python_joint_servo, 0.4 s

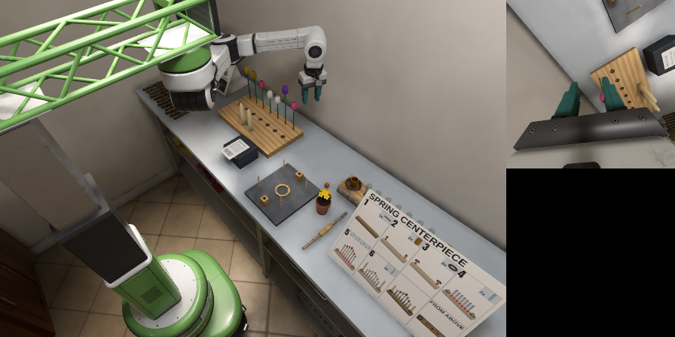R joints -48 78 85 96 -77 -96 -114, 809 -7 291, 1 1 -100, -93 38 0, 42. Torso joints 603. Base. Camera 51 -693 1057, 35 55 -76, 79 -61 -8
arm.servo_j([-0.842, 1.358, 1.481, 1.672, -1.348, -1.683, -1.990])
arm.gripper.move(0.042)
torso.move(0.603)
base.move(0.000, 0.000, 0.000)

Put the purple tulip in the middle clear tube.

arm.servo_j([-1.035, 1.371, 1.427, 1.571, -1.359, -1.710, -1.998])
